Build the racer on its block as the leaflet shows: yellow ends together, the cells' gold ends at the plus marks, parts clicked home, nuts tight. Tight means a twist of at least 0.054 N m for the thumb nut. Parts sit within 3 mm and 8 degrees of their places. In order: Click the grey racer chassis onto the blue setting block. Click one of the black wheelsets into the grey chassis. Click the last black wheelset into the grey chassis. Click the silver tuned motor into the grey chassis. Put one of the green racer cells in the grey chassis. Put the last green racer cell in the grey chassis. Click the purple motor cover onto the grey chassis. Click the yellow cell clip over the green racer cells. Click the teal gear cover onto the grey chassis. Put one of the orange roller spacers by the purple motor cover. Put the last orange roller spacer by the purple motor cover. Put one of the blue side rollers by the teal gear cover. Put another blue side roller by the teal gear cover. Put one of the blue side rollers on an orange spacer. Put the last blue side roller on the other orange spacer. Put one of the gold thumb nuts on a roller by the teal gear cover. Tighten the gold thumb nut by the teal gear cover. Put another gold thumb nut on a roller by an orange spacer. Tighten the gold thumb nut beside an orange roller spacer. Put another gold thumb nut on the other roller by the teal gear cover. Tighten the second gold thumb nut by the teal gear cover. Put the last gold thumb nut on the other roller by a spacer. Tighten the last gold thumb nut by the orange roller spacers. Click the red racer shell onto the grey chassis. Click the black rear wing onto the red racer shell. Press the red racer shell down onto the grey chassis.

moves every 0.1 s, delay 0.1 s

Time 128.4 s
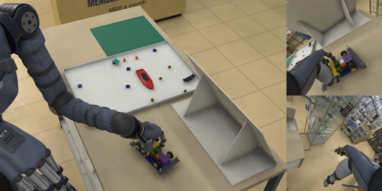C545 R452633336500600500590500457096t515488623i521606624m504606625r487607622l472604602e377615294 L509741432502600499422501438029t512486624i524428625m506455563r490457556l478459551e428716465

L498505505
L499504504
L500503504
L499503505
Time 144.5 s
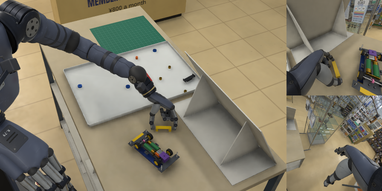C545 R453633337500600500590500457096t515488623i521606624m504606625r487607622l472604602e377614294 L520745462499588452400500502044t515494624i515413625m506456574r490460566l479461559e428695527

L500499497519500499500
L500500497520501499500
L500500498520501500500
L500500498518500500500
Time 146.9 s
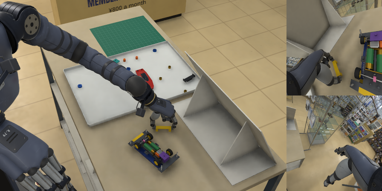C545 R453633337500600500590500457096t515488623i521606624m504606625r487607622l472604602e377614294 L520746462500600500400500503035t515488624i515419625m506456568r490460561l479460555e436698518

hold
L500499500m500500497r500499498l500499498
L500490500
L500479500
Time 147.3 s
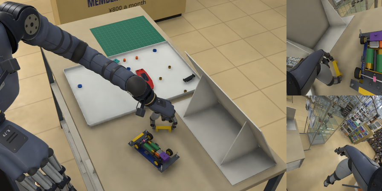C545 R453633337500600500590500457096t515488623i521606624m504606625r487607622l472604602e377614294 L520744462500600500400500503035t515488624i515419625m506456564r490459558l478459552e437698519

L500465499m500499499r500499498l500499499
L498458496500497500500
L492466483500485500500
L486480469500474500500r499498499
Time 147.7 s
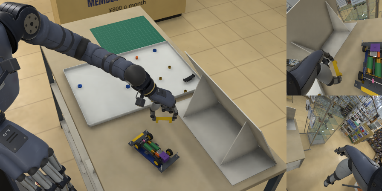C545 R453633337500600500590500457096t515488623i521606624m504606625r487607622l472604602e377614294 L519729459500600500400500494036t515488624i515419625m506455563r490458556l478458551e441697517

L483492460500468500500
L482498459501467501500
L483502461501469501500
L485504466501473500500
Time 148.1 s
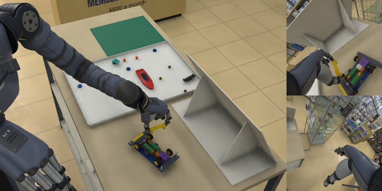C545 R453633336500600500590500457096t515488623i521606624m504606625r487607622l472604602e377614294 L511727443500600500414500449036t515488624i515419625m506455563r489457556l478458551e444707491

L488504474500479500500
L492503483500486500500e491509462
L496502492500493500500e489508473
L498502497
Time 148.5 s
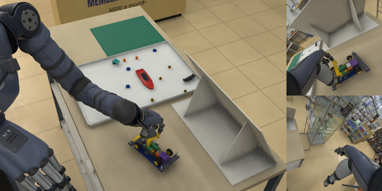C545 R453633337500600500590500457096t515488623i521606624m504606625r487607622l472604602e377615294 L508729434500600499427500431036t515488624i515419625m506455563r489457556l478458551e442711475

hold
L500500500501500500500
hold
L500500500500500500500
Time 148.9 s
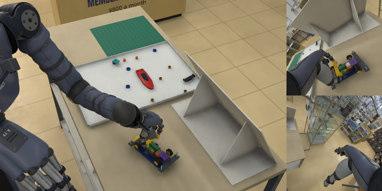C545 R453633337500600500590500457096t515488623i521606624m504606625r487607622l472604602e377615294 L508729435500600500428500431036t515488624i515419625m506455563r489457556l478458551e442711475

L500502500
L500509500
L500517501500501500500
L500519501
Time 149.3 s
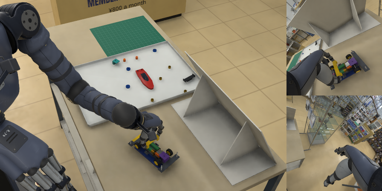C545 R453633337500600500590500457096t515488623i521606624m504606625r487607622l472604602e377615294 L508733435500600500427500431036t515488624i515419625m506455563r489457556l478458551e440712475

L500517500
L499513500
L499508500
L500504500
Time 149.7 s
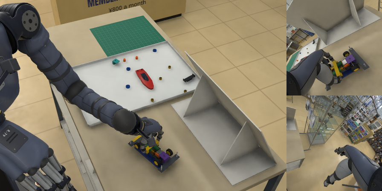C545 R453633337500600500590500457096t515488623i521606624m504606625r487607622l472604602e377615294 L508738435500600500427500432036t515488624i515419625m506455563r489457556l478458551e438713476

hold
hold
hold
Lt500485498i502515498
L500500500t500489499i501511499
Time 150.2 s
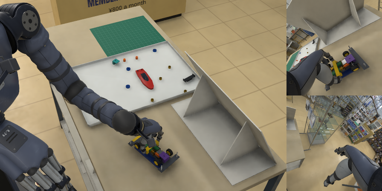C545 R453633337500600500590500457096t515488623i521606624m504606625r487607622l472604602e377615294 L508738435500600500427500431036t515488624i515419625m506455563r489457556l478458551e438713476

Lt500496500i500504500
Lt500501500i500499500
Lt500502500i500498500
Lt500503500i500497500
Lt500503500i500497500
hold
Lt500501500m500501505r500502504l501502502
L500499500m500500506r500501503l501503503
L500495500m500500506r500502507l500501504
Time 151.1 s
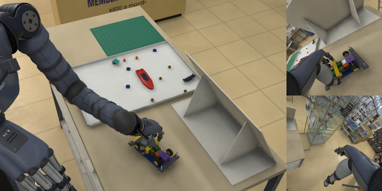C545 R453633337500600500590500457096t515488623i521606624m504606625r487607622l472604602e377615294 L508738435500600500427500432042t515493624i515415625m506456566r490458558l478460552e438713476

L500491500m500500506r500500504l500501503
L501490500m500501505r500500503
L501491499r500500502l501500502
L501494499r500500502l501500502
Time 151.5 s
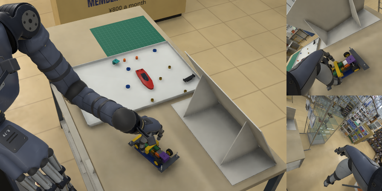C545 R453633337500600500590500457096t515488623i521606624m504606625r487607622l472604602e377615294 L508735434500600500427500432042t515493624i515415625m506457573r490459562l478461556e439712475

Lm500500501r500500502
Lr500500502l500500502
Lt500496500i500504500r500501502l500500502
Lt500488500i500512500
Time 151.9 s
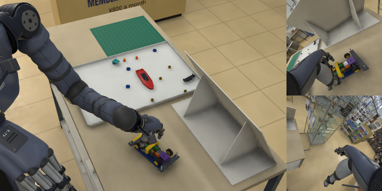C545 R453633337500600500590500457096t515488623i521606624m504606625r487607622l472604602e377615294 L508734434500600500427500432041t515492624i515415625m506457574r490459565l478461559e439712475

hold
Lt500490500i500512500
Lt500491500i500513500
Lt500491500i500512500
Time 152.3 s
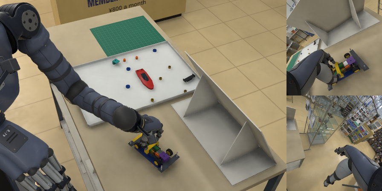C545 R453633337500600500590500457096t515488623i521606624m504606625r487607622l472604602e377615294 L508734434500600500427500432020t515479624i515431626m506457574r490460566l478461560e439712475

Lt500491500i500507500
Lt501499500i501504499
Lt501495499i501508498m500500498r500500499l501500499
Lt500498500i500501500m499500500r501500500l501500500
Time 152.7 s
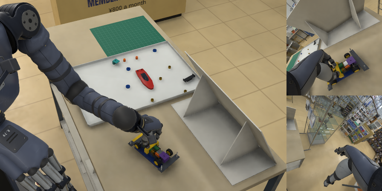C545 R453633337500600500590500457096t515488623i521606624m504606625r487607622l472604602e377615294 L508734434500600500427500432009t515472624i516440625m506457574r490460566l478461559e439712475

Lt500495499i500504499m500500499r500500499
Lt500499500i500497501m500500501r500500501
Lt500498500i500501500r499500500
L500503500t500493498i501506498m500500498r500500498l500499498
L500506500t500499500i499500500m500500501r500501500l500499500
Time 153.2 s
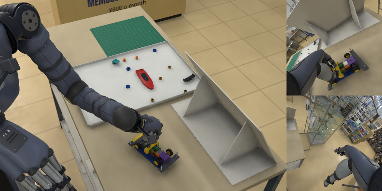C545 R453633337500600500590500457096t515488623i521606624m504606625r487607622l472604602e377615294 L508734434500600500427500432004t515468624i516441625m506457574r490460566l479461559e439712475

L499507500i499496501m500500501r500500501l500500501
L499508500t500503502i499493502
L499511500t500504502i499492502
L500513501t499505502i498491502
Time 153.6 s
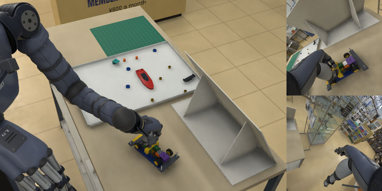C545 R453633337500600500590500457096t515488623i521606624m504606625r487607622l472604602e377615294 L508735434501600500427501431000t516464623i516444624m506457574r490460566l479461560e439712475

L500513501t499507502i498491502
Lt499508502i498490502
Lt499509502i498489502
Lt499510503i498488503
L500511502t499511503i498488503
L500502502t499512503i498487503
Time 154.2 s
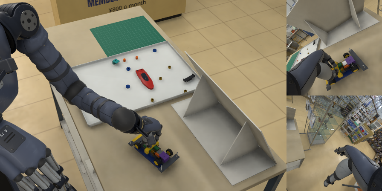C545 R452633337500600500590500457096t515488623i521606624m504606625r487607622l472604602e377615294 L508735434502600499427501431000t515463623i516442624m506457575r490460566l479461560e439712475

L499493505t500517502i498483502e505498504
L495486518t500522500i499478500
L489482534500499500500t500509499i500491499
L484487547t500500499i500501499
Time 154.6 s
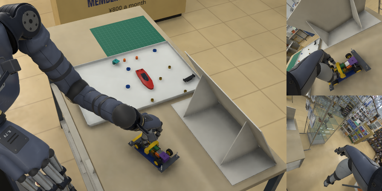C545 R454634336500600500590500457096t515488623i521606624m504606625r487607622l472604602e377615294 L507731439500600500427500431028t515483625i514422626m506457575r490460566l479461560e438712481

L483493552500499500500t500494499i500507499
L483497553
L484498553e475494545
L484498553500499500500i500502500e473491545
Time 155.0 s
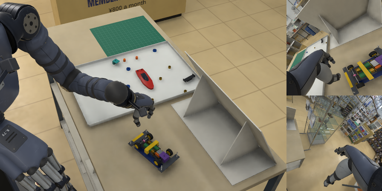C545 R453633337500600500591500457096t515488623i521606624m504606625r487607622l472604602e377615294 L499728461500600499428500431022t515479624i515427625m506457574r490460566l479461560e428712500

L483499554
L482500554501499500500
L482501553501498500500
L483502553
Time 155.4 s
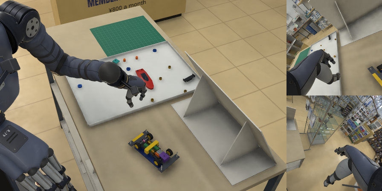C545 R453633337500600500591500457096t515488623i521606624m504606625r487607622l472604602e377615294 L492728485500600500429500430021t515478624i515428625m506457574r490460566l479461560e413706517

L484503553
L483504553500498500500
L483505553e460479519
L483505553501498500500e462479516
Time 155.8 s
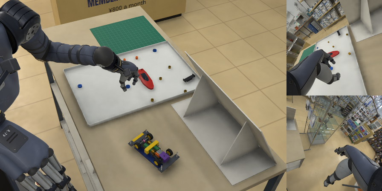C545 R453633337500600500590500457096t515488623i521606624m504606625r487607622l472604602e377615294 L485729508500600499431499428021t515478624i515428625m506457574r490460566l479461560e395698527

L483506553501498500500e464480511
L483507553500498500500
L483507553500498500500
L483507553501498500500
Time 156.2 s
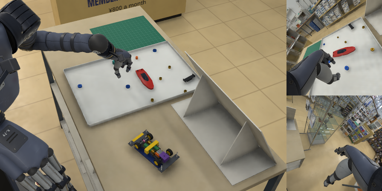C545 R453633337500600500590500457096t515488623i521606624m504606625r487607622l472604602e377615294 L478732531500600499432499426021t515478624i515428625m506457574r490460566l479461560e380690531

L483507552501498500500
L483507551e482492498
L484507548500498500500e487499494
L487506538
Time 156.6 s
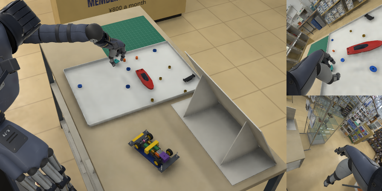C545 R453633337500600500590500457096t515488623i521606624m504606625r487607622l472604602e377615294 L470735553500600499434499425021t515478624i515428625m506457574r490460566l479461560e373686530

L491504527501499499500
L496502514
L499501504
hold
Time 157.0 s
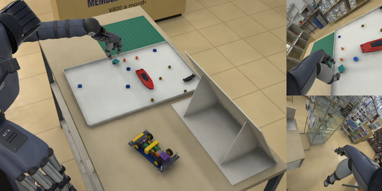C545 R453633337500600500590500457096t515488623i521606624m504606625r487607622l472604602e377615294 L467737563500600500435500424021t515478624i515428625m506457574r490460566l479461560e371685530

hold
L500508499500499501500
L500515499
L500517499500499500500
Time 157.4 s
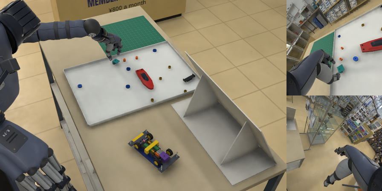C545 R453633337500600500590500457096t515488623i521606624m504606625r487607622l472604602e377615294 L467739563500600500436500423021t515478624i515428625m506457574r490460566l479461560e372686530

L500514500
L499509500
hold
hold
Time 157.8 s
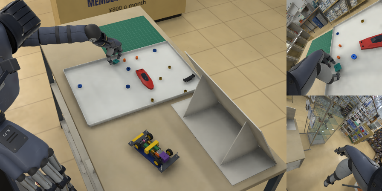C545 R453633337500600500590500457096t515488623i521606624m504606625r487607622l472604602e377615294 L467744563500600500436500423021t515478624i515428625m506457574r490460566l479461560e372689528

Lt500497500i500504500
Lt500496500
Li500504500
Lt500496500i500504500
Lt500497500i500504500
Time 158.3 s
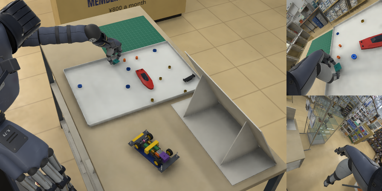C545 R453633337500600500590500457096t515488623i521606624m504606625r487607622l472604602e377615294 L467744563500600500436500423015t515474624i515432625m506457574r490460566l479461560e372689528

Lt500497500i500505500
Lt500496500i500505500
Li501505500
Lt500498499i500503499r500500499l500500499
